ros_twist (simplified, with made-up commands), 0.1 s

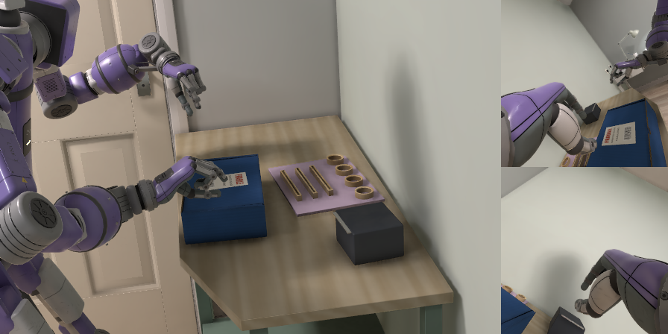R 444 -47 172, 81 29 -50, 47 17 86, 9, tips 14 30 124, 16 64 125, 7 43 74, -10 40 66. L 359 296 233, 33 -39 -86, -50 70 -51, 25, tips 15 -19 125, 15 -74 125, 6 -44 74, -10 -40 66. Base. Camera 633 -1491 815, -8 92 -39, 100 4 -9

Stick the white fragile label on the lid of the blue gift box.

finished: true
